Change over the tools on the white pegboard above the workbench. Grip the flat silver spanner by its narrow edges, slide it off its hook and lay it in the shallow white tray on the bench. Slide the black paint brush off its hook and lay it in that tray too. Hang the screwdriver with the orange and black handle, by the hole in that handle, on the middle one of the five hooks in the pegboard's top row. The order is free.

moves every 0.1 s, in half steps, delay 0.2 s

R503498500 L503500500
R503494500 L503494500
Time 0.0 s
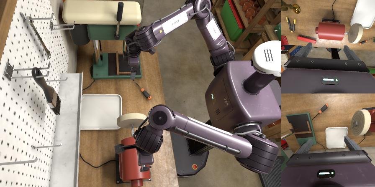C562 R510719400500600500509500400110e579644435 L521700288500600500491500600110e597636279

R504482499e494484494 L506482500e491486506
R504466499e494468494 L504466501e493468501
R506452500e494458491 L506452500e493458507
R506446500e494458489 L506446500e491458517
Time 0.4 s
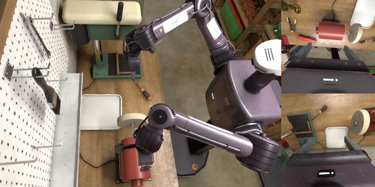C562 R510714400500600500509500400110e579640435 L521695288500600500491500600110e597632279

R503448500e494458489 L503450500e491460514
R501454501e494460491 L503456500e491462508
R501460501e493462493 L501460499e491464506
R501462499e494462494 L501464499e491464503
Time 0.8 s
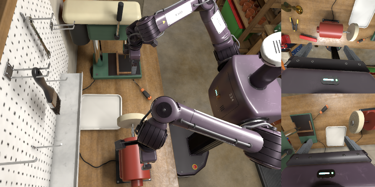C562 R510704401500600500509500400110e579630435 L521685288500600500491500600110e597622280

R504470499e492466497 L504472499e492466494
Re492482497 L506486500e492482494
hold
R503500500
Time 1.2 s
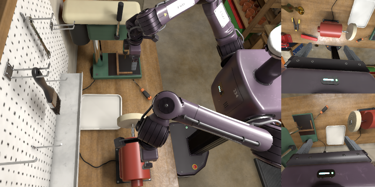C562 R510698400500600500509500400110e579623435 L521679288500600500491500600110e597615278

hold
hold
R501496496497500506500 L509498480500500506500e511498486
R497492489493500515500 L518498458500500511500e534494461
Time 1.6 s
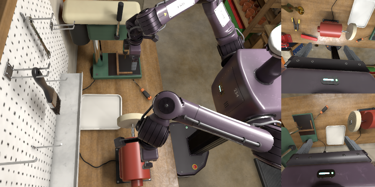C562 R510698400500600500509500400110e579623435 L520679288500600500491500600110e597615278

R493488482490498524500 L526496432498500518500e553498434
R492486477487498530500 L532496413497500523500e562506417
R489486474484498532500 L532496407498500524500e563520413
R485484473483496534497e511538560 L527498413500500523500e558532419
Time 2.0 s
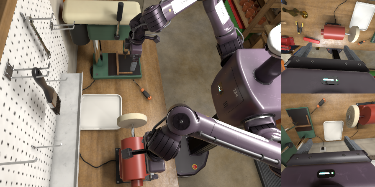C562 R508697397484598492510494401110e583625445 L525679275488599499491500600110e610615264

R482484473484496535500 L518498432497500517500e540530441
R479484476484496535496 L512498458497500511500e523522464
R480484477484494535500 L506498483
R485482479484492535497
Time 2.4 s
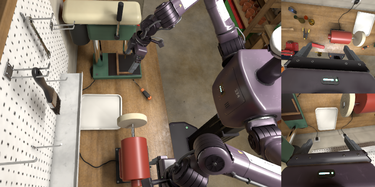C562 R504693391460589480516485402108e586632457 L529679259475597498491500600110e621621249

R488480476484492535500
R488480473487492535500
R486478472487492535500
R486476469487492535497
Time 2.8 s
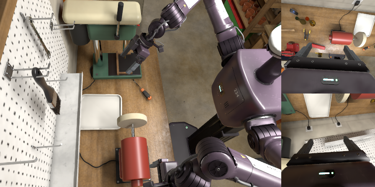C562 R500689385440573468526480406105e590638465 L529679259474597497491500600110e621621249

R485476467490492535500
R483474466491492537500e498518510
R485474464491492537500e494516506
R485472464492492538497e490516501 L503498500
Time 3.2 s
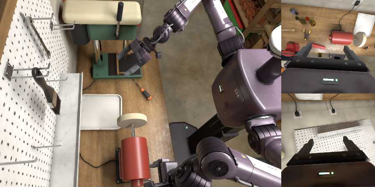C562 R495683377423548458538482409102e591644469 L529679259474597498491500600110e621621249

R484470460492492538500e483514497
R484470457494492537500e476512490
R482466453495494538500e468508481
R479464450495496538495e458512474
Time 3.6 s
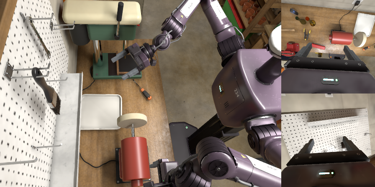C562 R492678369416527452547488412099e588647468 L529679259474597497491500600110e621621249

R477460445495498538500
R474456439495502538496
R473450429495506538500
R467446420495510535496e432486407
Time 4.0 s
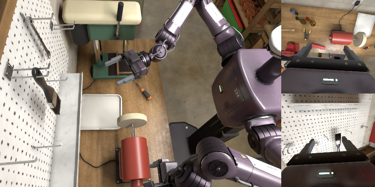C562 R486670357413501451549500413090e578648460 L529679259474597497491500600110e621621249

R463446416495516530500e435484390
R464444415494522525496e441492382
R464444415493526518500e446508382
R464444418491528514496e455520379
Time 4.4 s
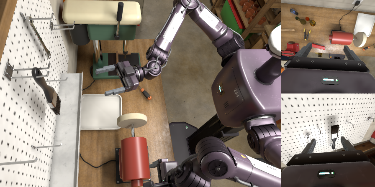C562 R477658339410479462537507407082e564645438 L529679259474597497491500600110e621621249

R466448422490528510500e463530376
R468454430491528506500e475534379
R475464449491522503500e487528401
R485476467493514501500
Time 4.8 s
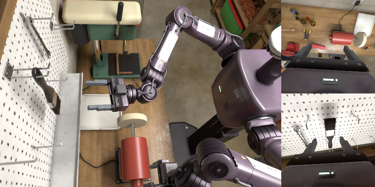C562 R469647321406470484516503401078e556650413 L529679258474597498491500600110e622621249

R494486489497508500500
hold
hold
hold
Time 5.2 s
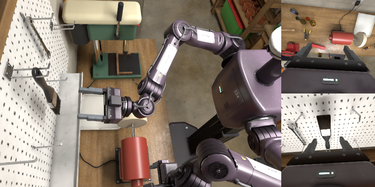C562 R466644316405469491509500400078e556653404 L529679258474597498491500600110e622621249

hold
hold
R506498500
L507498502
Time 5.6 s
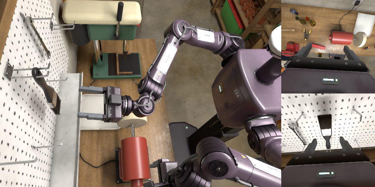C562 R466644316405469491509500400078e556653404 L529679259474597498491500600110e621621249

R506496506
hold
hold
hold
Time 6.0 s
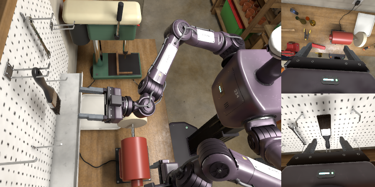C562 R467644316405469491509500400078e556653404 L530679258474597498491500600110e622621249

R484496504
R465494507
R449492508
R442490509
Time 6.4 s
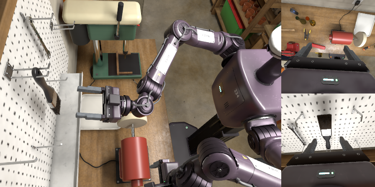C562 R462644316405469491509500400078e556653402 L530679258474597498491500600110e622621249

R446488508
R458486505
R466486502
R476488501
